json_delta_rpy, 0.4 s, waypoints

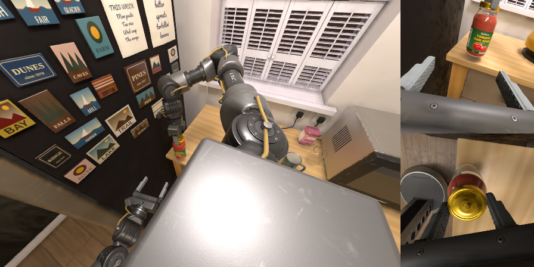R 402 -443 186, 0 0 -100, 34 -94 0, 59. L 398 -215 92, 20 -97 -12, -98 -20 0, 100. Camera 86 -72 729, 30 -61 -73, -90 -44 0

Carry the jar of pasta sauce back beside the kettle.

{"right": {"position": {"x": -12.2, "y": -108.8, "z": 8.4}, "rotation": {"roll": 0.0, "pitch": -0.2, "yaw": -20.8}, "grip": 0.45}, "left": {"position": {"x": -2.8, "y": 12.8, "z": 2.8}, "rotation": {"roll": -0.2, "pitch": 0.0, "yaw": -0.3}}}
